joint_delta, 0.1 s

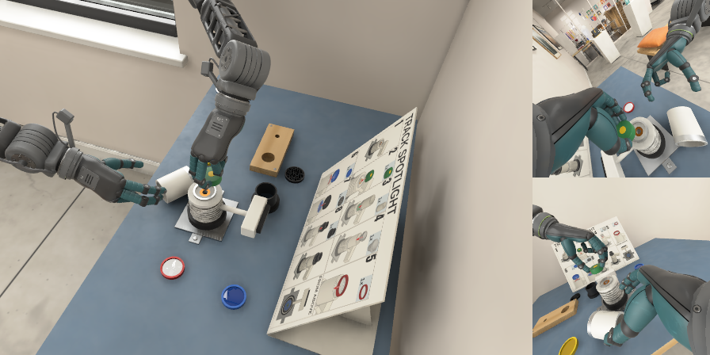R joints -28 33 -16 111 20 -10 67, 396 -166 94, 31 76 -57, 93 -37 1, 84, tips 15 -3 124, 24 96 125, 6 96 125, -10 40 66. L joints 38 -2 -45 66 51 -70 -48, 524 -111 148, 0 0 -100, -7 100 0, 33, tips 15 -23 124, 23 -71 126, 6 -71 125, -10 -42 56. Torso joints 503. Base. Camera 893 -536 788, -32 56 -76, 84 54 4

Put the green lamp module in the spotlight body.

R499500501503500498500499t500500500i500500501m500499500r500500500 L505504482490521512505485t501489498i499506499m500506498r500501500 T499
